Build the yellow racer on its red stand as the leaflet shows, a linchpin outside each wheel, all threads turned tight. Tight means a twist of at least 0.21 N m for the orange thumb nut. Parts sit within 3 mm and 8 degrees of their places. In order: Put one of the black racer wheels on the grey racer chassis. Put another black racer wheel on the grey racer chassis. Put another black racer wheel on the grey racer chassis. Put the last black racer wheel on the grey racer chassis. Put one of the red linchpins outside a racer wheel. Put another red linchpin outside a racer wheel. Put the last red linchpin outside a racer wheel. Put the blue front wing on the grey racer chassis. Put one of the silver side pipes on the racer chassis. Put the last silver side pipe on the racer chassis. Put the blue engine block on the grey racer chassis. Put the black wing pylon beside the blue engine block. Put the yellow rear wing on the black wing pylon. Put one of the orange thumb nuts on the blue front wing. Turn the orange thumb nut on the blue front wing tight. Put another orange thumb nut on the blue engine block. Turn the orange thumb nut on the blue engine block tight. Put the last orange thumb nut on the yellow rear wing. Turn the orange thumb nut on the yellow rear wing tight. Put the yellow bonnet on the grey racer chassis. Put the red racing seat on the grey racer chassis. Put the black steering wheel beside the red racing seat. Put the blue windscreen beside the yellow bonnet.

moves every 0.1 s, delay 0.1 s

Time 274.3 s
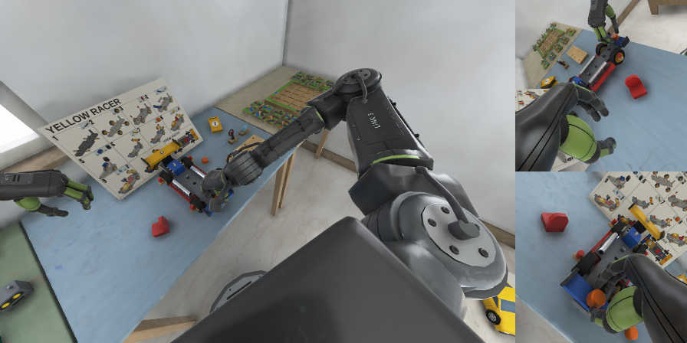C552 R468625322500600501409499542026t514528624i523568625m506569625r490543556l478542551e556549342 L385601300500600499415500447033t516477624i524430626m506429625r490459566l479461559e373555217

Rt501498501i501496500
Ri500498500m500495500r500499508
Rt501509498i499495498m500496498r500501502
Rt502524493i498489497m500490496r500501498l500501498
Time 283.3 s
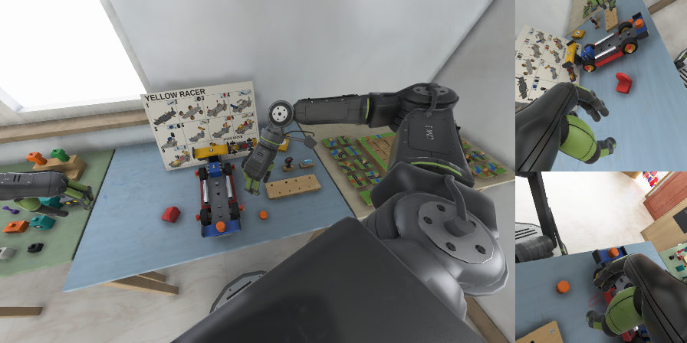C552 R504619323500600501446501416037t515521624i524573626m507573626r490540566l478539560e585553332 L385601300500600499415500447033t516477624i524430626m506429625r490459566l479461559e373556217

R506527480500490500500
R503515491499496500500
R501504497
R500500499500500501500
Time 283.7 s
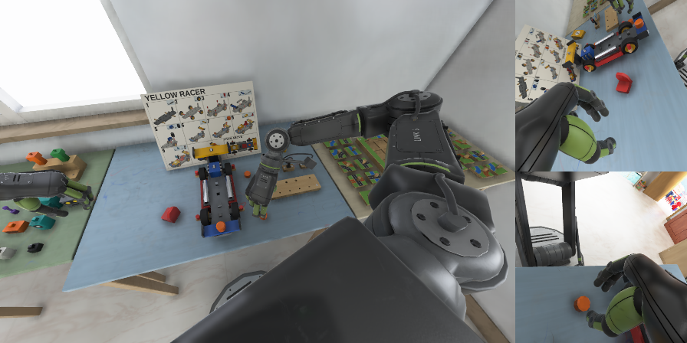C552 R506629316500600501458500409037t515521624i524573626m507573626r490540566l478539560e584556332 L385601300500600499415500447033t516477624i524430626m506429625r490459566l479461559e373556217

hold
hold
R501508500500500499500
R500518500
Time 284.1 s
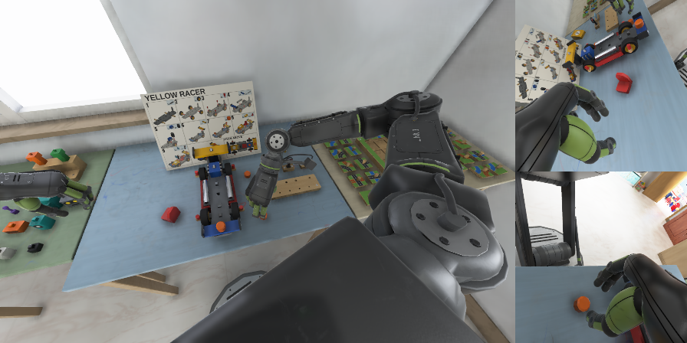C552 R506630316499600501458500409037t515521624i524573626m507573626r490540566l478539560e583557333 L385601300500600500415500447033t516477624i524430626m506429625r490459566l479461559e373556217

R500522499500500499500
R501521499
R501517500e493503503
R500513499e493502503
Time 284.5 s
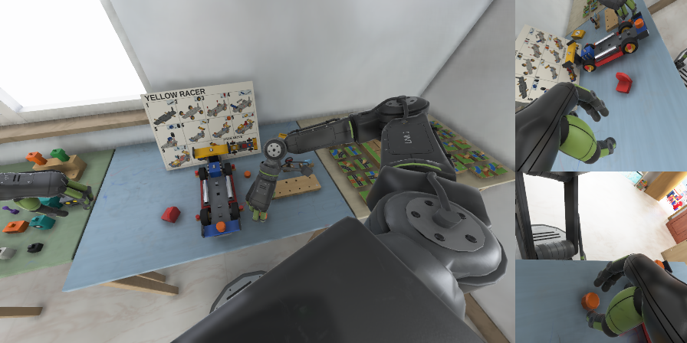C552 R506639315501600500459501409037t515521624i524573626m507573626r490540566l478539560e580560334 L385601300500600499415500447033t516477624i524430626m506429625r490459566l479461559e373556217

R500506500e497503501
hold
hold
Rt500504501i500493500m500494500
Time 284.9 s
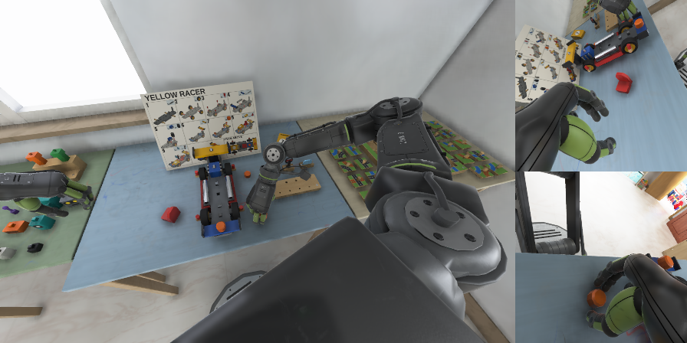C552 R506642316501600500459501409037t515521624i524573626m507573626r490540566l478539560e580561334 L385601300500600499415500447033t516477624i524430626m506429625r490459566l479461559e373556217

hold
Rt500505500i500493499m500494500
Ri500497500m500499500
Rt500507498i499496499m499497499r500500499l500500499
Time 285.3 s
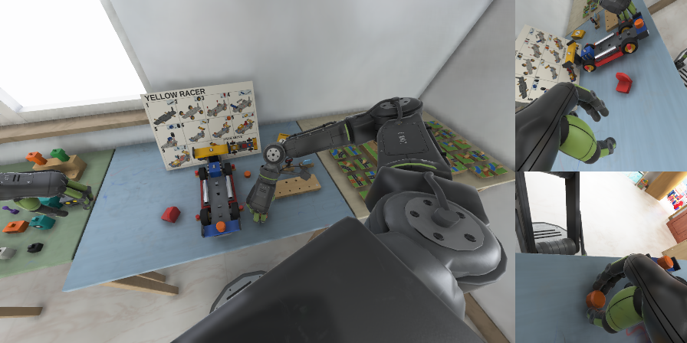C552 R506642316501600501459501409025t515526625i524565626m507566626r490540566l478539560e580561334 L385601300500600499415500447033t516477624i524430626m506429625r490459566l479461559e373556217

Rt501513497i499493498m499494498r500500497l501500497
Rt501514496i499492497m499493497
Rr500500497l501501497
Ri499493498m500494498r500500497l501501497
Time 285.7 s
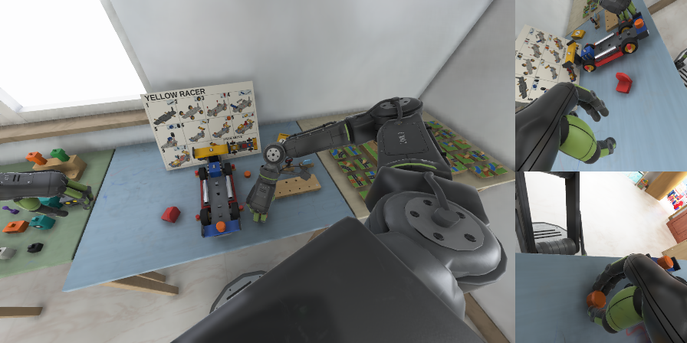C552 R506642316501600501459501409021t515528624i524563625m506565625r490540563l479539557e580561334 L385601300500600499415500447033t516477624i524430626m506429625r490459566l479461559e373556217

Rr500500497
Rt501513497r500500497l500500498
R500497499
R500485499i499492498r500501497l500500498
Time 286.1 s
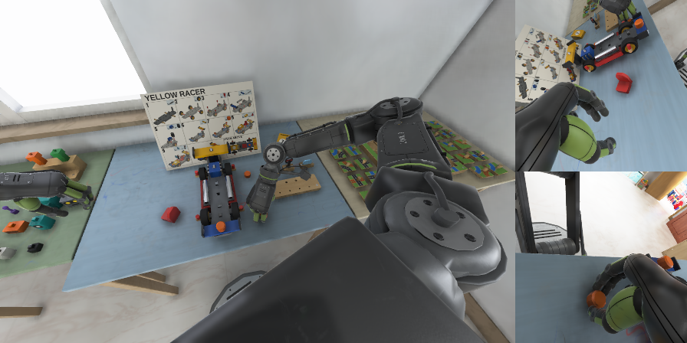C552 R506642315501600500459501409021t515528624i524563625m506565625r490540560l479540554e580561334 L385601300500600499415500447033t516477624i524430626m506429625r490459566l479461559e373556217

R499472500500502500500
R491464508500509500500t501511497i499494498l500501498
R480463517500518500500t501509498i499495499m500495499r499501499
R469468526500528500500t501508498m500496499l500501499e493487504
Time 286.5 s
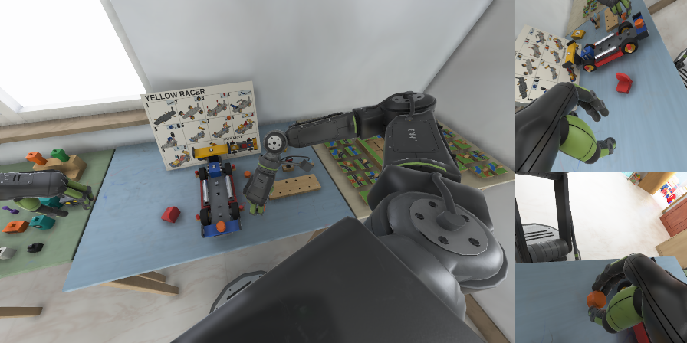C552 R501627320500600501446501416021t515528624i524563625m506565625r490541557l479541552e582556333 L385601300500600500415500447033t516477624i524430626m506429625r490459566l479461559e372556217

R461474533500535500500i499496499r500501499l500501499e489488506
R456477536500539500500t500506499m500497499r500501499e484489508
R454480538500541500500t500505499i499497499r500501500e478487510
R455481538500541501500m500498499l500500501e474483510
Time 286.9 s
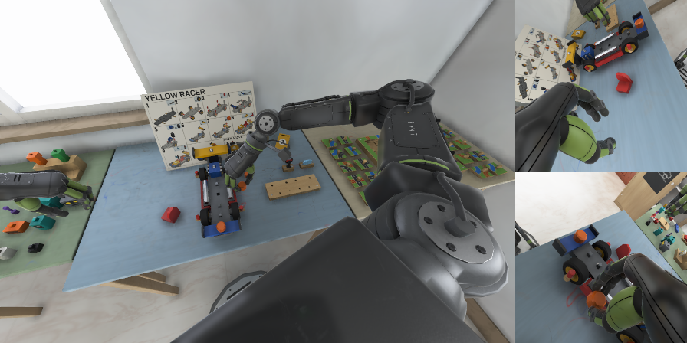C552 R483618335502600500409502460022t515527624i524563625m506565625r490542556l478541551e575551337 L385602300500600499415500447033t516477624i524430626m506429625r490459566l479461559e373556217

R456482536501540501500t501505499r500500502l501500502
R458486534501538501500l501499502
R462490531501534501500
R474504521501523501500
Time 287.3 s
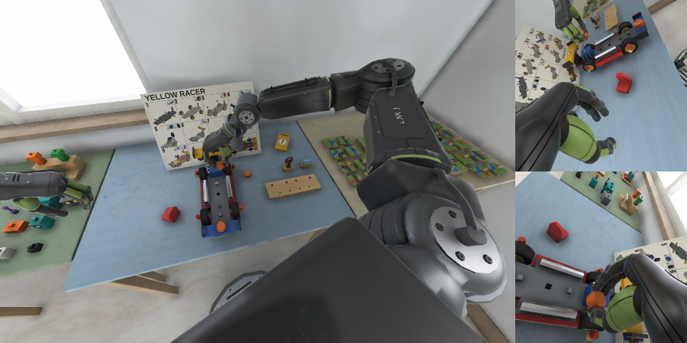C552 R464611351501600500401501516022t515527624i524563625m506565625r490542558l479541553e561543341 L385601300500600500415500447033t516477624i524430626m506429625r490459566l479461559e373556217

R486515511501513501500t500506499
R496513505501506500500
hold
hold
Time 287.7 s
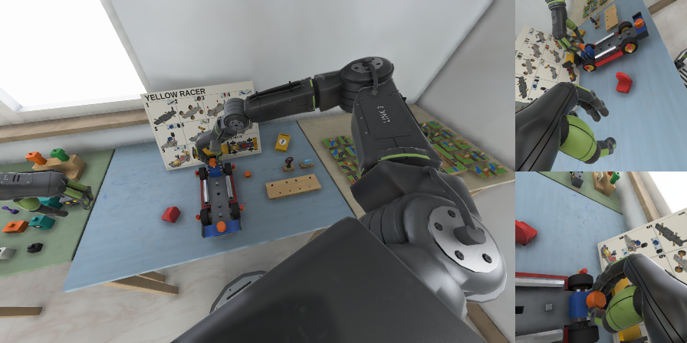C552 R460616354501600501404500528022t515527624i524563625m506565625r490542558l479540553e557544342 L385601300500600499415500447033t516477624i524430626m506429625r490459566l479461559e373556217

hold
R501503499
R500506498
R500506499t501505499
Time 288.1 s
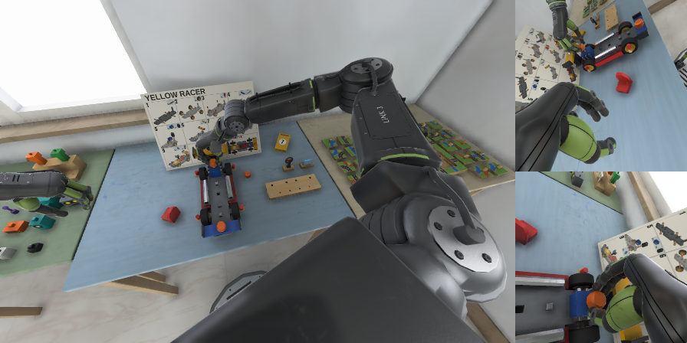C552 R460617354501600501404500528022t515527624i524563625m506565625r490542558l479540553e556545342 L385601300500600500415500447033t516477624i524430626m506429625r490459566l479461559e373556217

R501505499
hold
hold
hold
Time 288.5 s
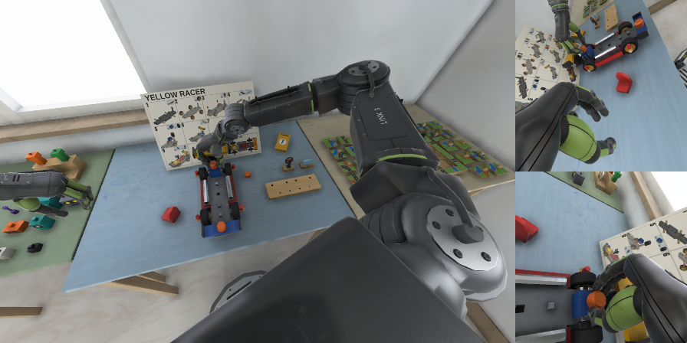C552 R460619354501600501404500528022t515527624i524563625m506565625r490542558l479540553e556546342 L385601300500600499415500447033t516477624i524430626m506429625r490459566l479461559e373556217

hold
R502501499500515500500t501507498i499496499m500496499e499509501
R503501499500531499500t501512497i499494498m500494498 Le500499502
R503501500500541499500t502513497i499493498m500493497r500501499l500501499e490519502
R503501500500548499500i499492498m500492497r500501498
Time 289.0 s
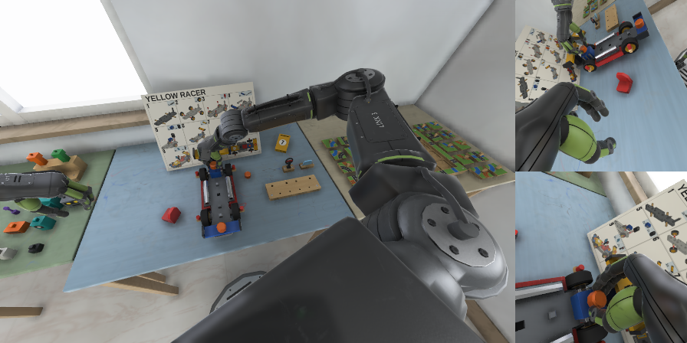C552 R460618354501600501422500563021t515529624i524564625m506566625r490542558l479541553e555550342 L385601300500600499415500447033t516477624i524430626m506429625r490459566l479461559e373555217

R503501500500553500500t502511497l500501499
R502501500501554500500
R503501501501550500500m500493497l500500499e455507498
R503501500500543499500e459502496
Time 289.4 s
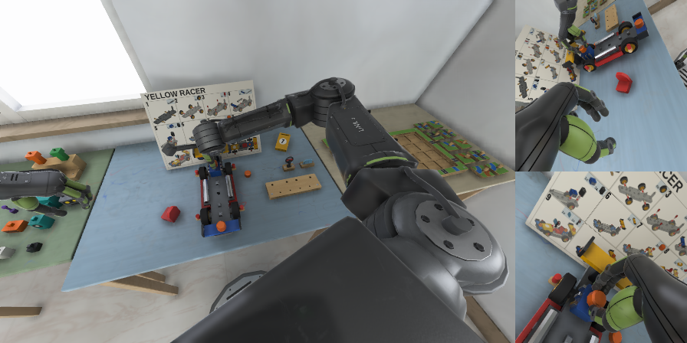C552 R460618354500600501489499599021t516529624i524563625m507565625r490543557l478542551e539555343 L385601300500600499415500447033t516477624i524430626m506429625r490459566l479461559e373555217

R503501500500527499500
R503500499500510499500
hold
hold
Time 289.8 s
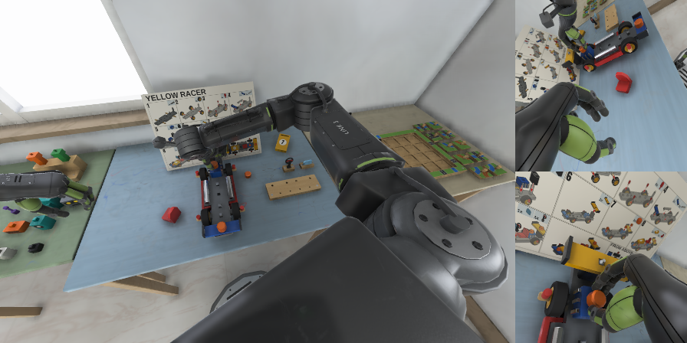C552 R461619354501600501513499599021t516529624i524563625m507565625r490543556l478542551e532556342 L385602300500600499415500447033t516477624i524430626m506429625r490459566l479461559e373555217

Rt500510497i498493498m499494498r500500499
Rt500504499i499497499m500498499
Rt500499500i500501500m500501500r500500501
Rt500498500i500502500m500502500r500500501
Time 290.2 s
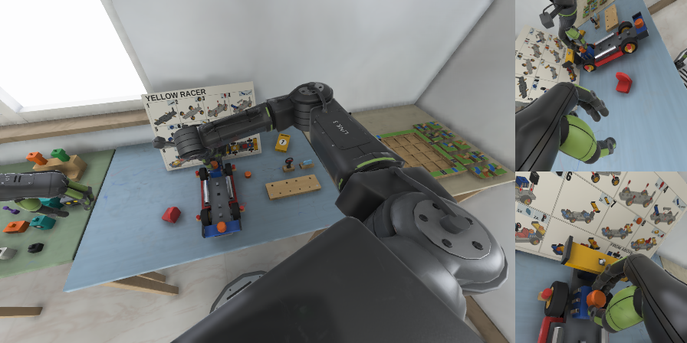C552 R461619354501600501513499599023t516528624i524565626m507566625r490543556l478542551e532556342 L385602300500600500415500447033t516477624i524430626m506429625r490459566l479461559e373555217

R503500500500499500500t500499500i500501500m500501500
R502497500500488500500t500498500i500501500m500502500e511495502
R500492499499473500500t500496500i500503500m500503500
R500492498499460500500m500502500e532490503
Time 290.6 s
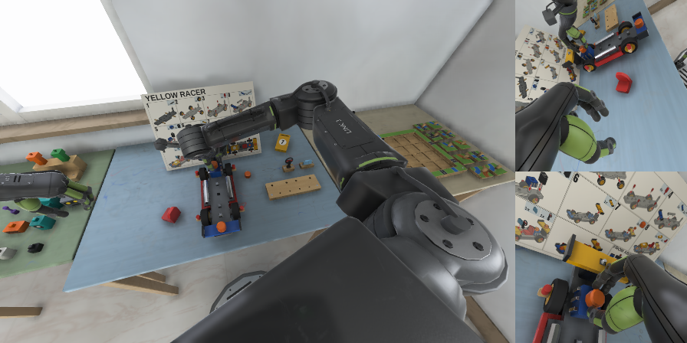C552 R461618354501600501493499600028t516525624i524567626m507569625r490543557l478542551e537554342 L385601300500600500415500447033t516477624i524430626m506429625r490459566l479461559e373555217

R501496499499452500500t500498500i500504500r500499501l500499501e541491502
R502497500499450501500t499500500m500501500r500500503e542494500
R502497500500450501500t499500500r500500504l501498505
R501497500500455501500r500499504l501499504e524489497 Le500500503
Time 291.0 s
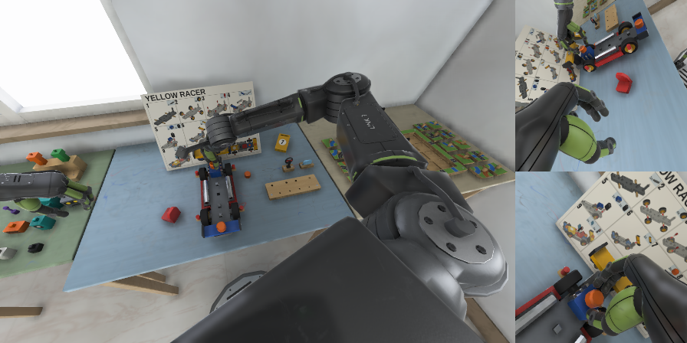C552 R461617354502600501428501569033t516523624i524571626m507570625r490542560l478540553e553551342 L385601300500600500415500447033t516477624i524430626m506429625r490459566l479461559e373555217

R501497500500463501500
R501497501500467501500i499499499r499500502l500500502
R500497501500469501500r500500502
R501498502500470501500r500500502l500500502
